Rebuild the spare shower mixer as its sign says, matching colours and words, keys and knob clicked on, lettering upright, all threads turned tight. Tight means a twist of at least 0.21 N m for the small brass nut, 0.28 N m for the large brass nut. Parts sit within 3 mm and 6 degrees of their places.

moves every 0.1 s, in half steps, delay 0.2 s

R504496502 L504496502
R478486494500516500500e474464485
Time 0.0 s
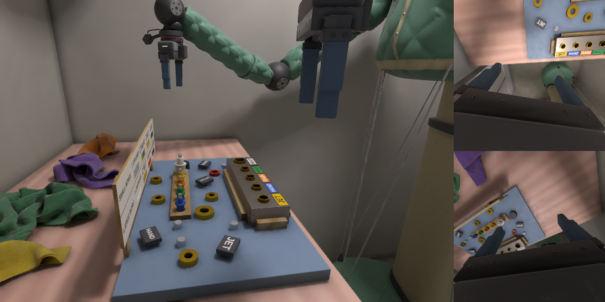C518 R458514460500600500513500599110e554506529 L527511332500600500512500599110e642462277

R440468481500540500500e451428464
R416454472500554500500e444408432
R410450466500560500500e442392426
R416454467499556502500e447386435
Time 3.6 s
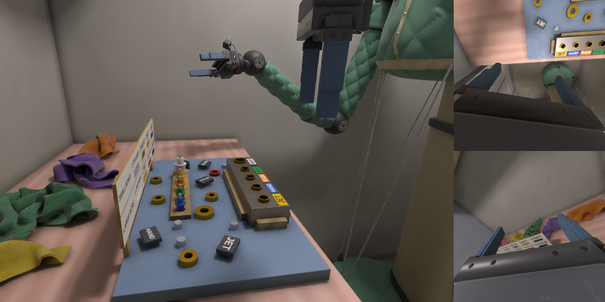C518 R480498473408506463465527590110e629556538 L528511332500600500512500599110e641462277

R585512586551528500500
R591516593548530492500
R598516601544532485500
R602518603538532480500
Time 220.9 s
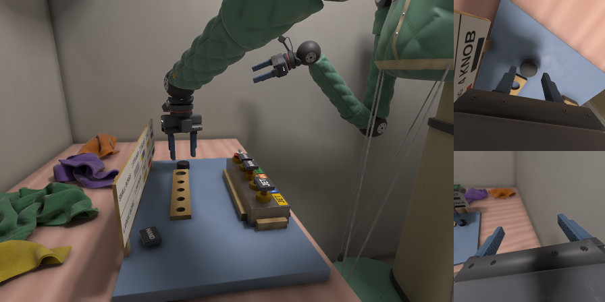C518 R526505516409537518505466594110e671560543 L467568435500600500589500546053e536464340

L502518501
hold
hold
L504496502
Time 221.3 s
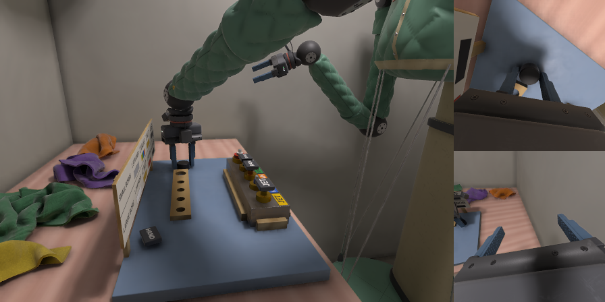C518 R526505516409537518505466594110e671560543 L467572435500600500589500546038e536467342

L504484502
L507466499500496500500e497486496
L524442496500486500500e502474481
L544426490500474500500e513470464
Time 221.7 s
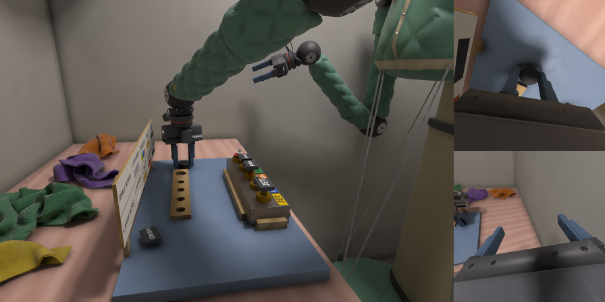C518 R526505516409537518505466594110e671560543 L467569435500600500588500547038e536465340

L568422483500464500500e524470449
L588430477500460500500
L599442473498458499500
L600454474499458497500
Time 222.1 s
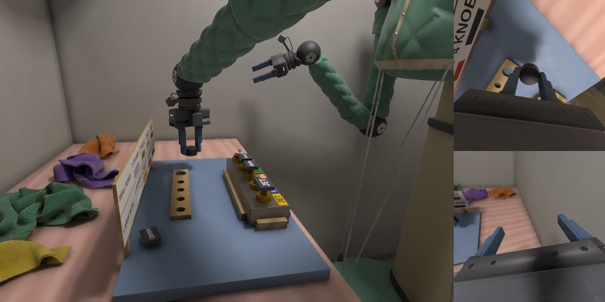C518 R526505516409537518505466594110e671560543 L478556432499600500577500564038e542458328

L602468475501460498500
L603480473500462500500e545496451
L583500479498472499500e531498468
L557512487499484497500
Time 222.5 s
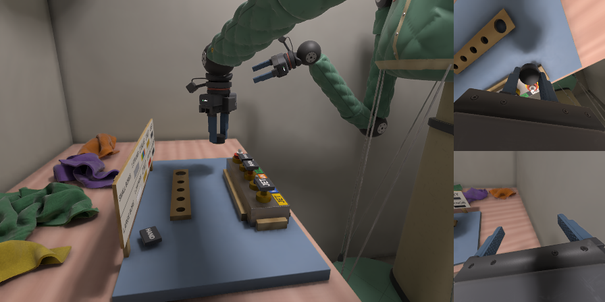C518 R526505516409537518505466594110e671560543 L500547426499600500554500584038e553456315

L529512496501494498500
L510506498
hold
hold
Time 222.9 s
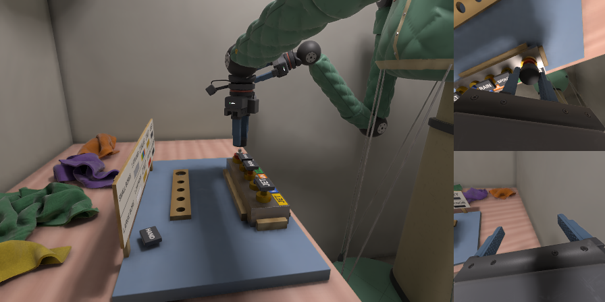C518 R526505516409537518505466594110e671560543 L510550423500600500545500590038e556457312

hold
L502504501
L501514503
L501524503
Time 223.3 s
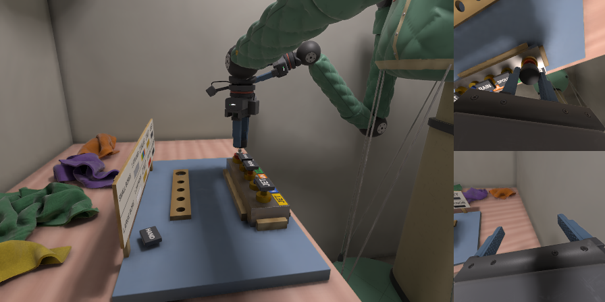C518 R526505516409537518505466594110e671560543 L510551423500600500545500589038e556457312

L502526501
L502526501
L502530501
L502532501
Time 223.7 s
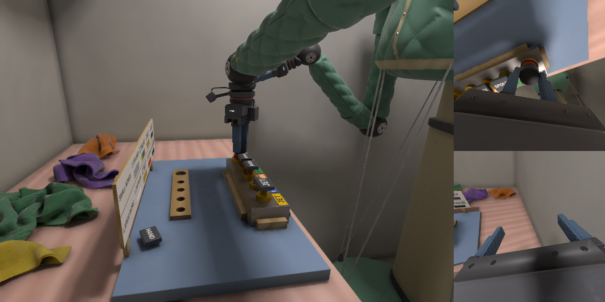C518 R526505516409537518505466594110e671560543 L510554423500600500545500589038e556459313

hold
hold
hold
hold
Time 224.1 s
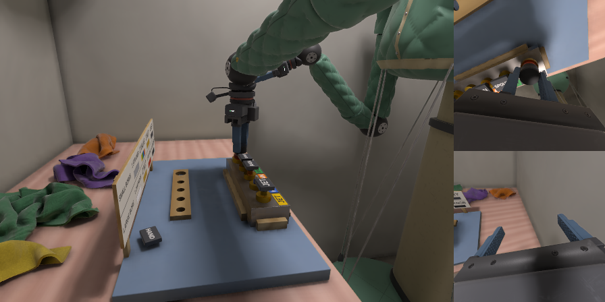C518 R526505516409537518505466594110e670560543 L510554423500600500545500589038e556459313

hold
L502514501
L502500501
L502496501
L502494501
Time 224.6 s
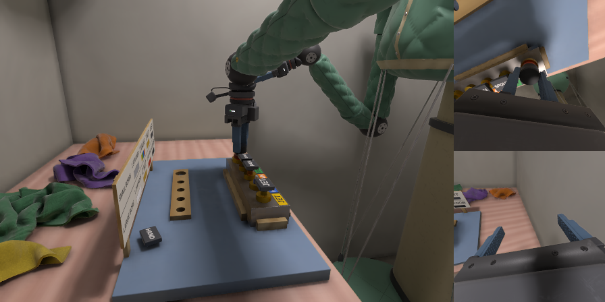C518 R526506516409537518505466594110e670560543 L510554423500600500545500589038e556459313

hold
hold
hold
L501492503
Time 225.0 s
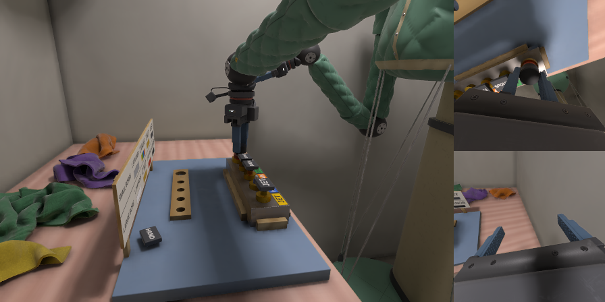C518 R526505516409537518505466594110e671560543 L510554423500600500545500589038e556459313

hold
L501494503
L502496501500500500512
hold
hold
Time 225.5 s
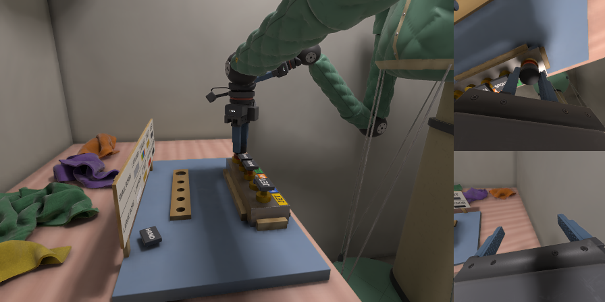C518 R526505516409537518505466594110e671560543 L509554423500600501545500589050e557459313

hold
L503496504
L503484504
L501468498e496484498
L495458482499496502500e506478487
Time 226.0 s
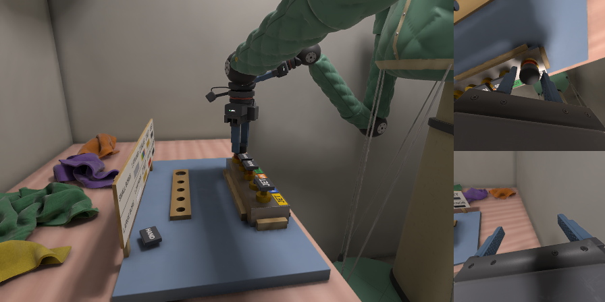C518 R526505516409537518505466594110e671560543 L509552423500600500545500589050e556459313

L484458464500492504500e519474474
L471472435504480511500e539476459
L458484410506466516506
L453496398505460518500
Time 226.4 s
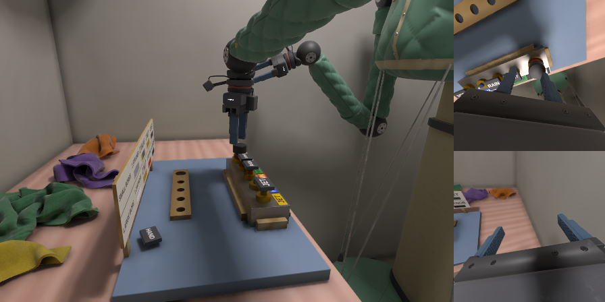C518 R526505516409537518505466594110e671560543 L504545412494600502534500594050e562453306

L451504397504458520500
L449512401503458521500
L449516401501458522500e542494471
L450518399499458522500e532494480
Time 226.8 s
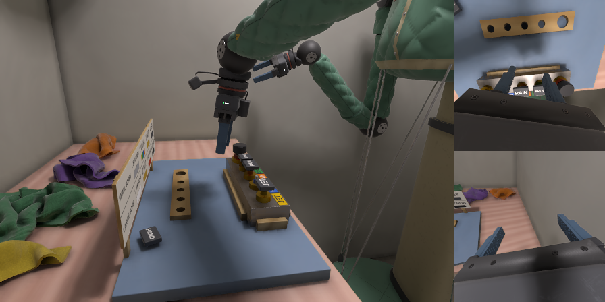C518 R526505516409537518505466594110e671560543 L494546393481598502507500600056e575451296

L451520402496458522500e525500485
L449526401496456522500e517508492
L450530404494458522500
L449536410493460519500
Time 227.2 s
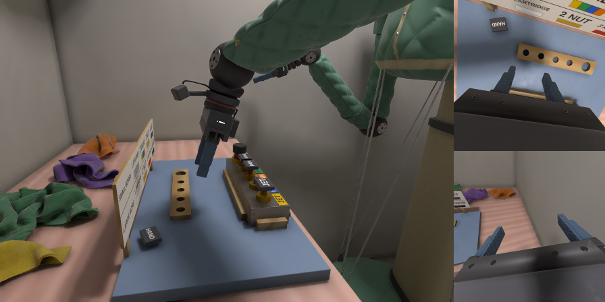C518 R526505516409537518505466594110e671560543 L483552371467594492475500597056e582450292

L451542415492462518500
L462540440494476513500
L472536460495486506500
L485520484
